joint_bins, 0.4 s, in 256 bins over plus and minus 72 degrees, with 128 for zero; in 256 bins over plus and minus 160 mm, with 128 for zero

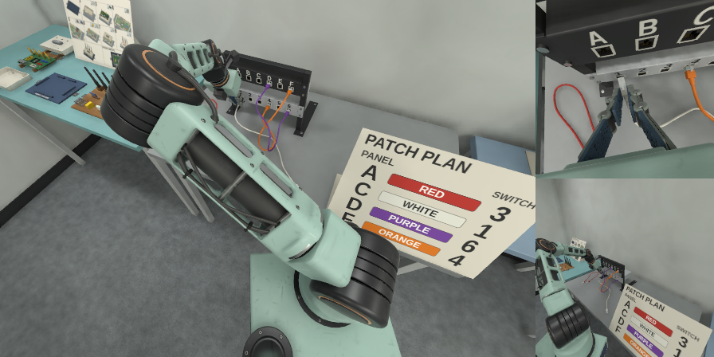R joints -59 58 -55 83 34 36 27, 677 209 103, 48 -19 -86, -35 -94 1, 12. Torso joints 340. Base. Camera -12 132 642, 53 -3 -85, -6 -100 0

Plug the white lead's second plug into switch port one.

139 132 130 108 129 153 136 0 128 128 128 128
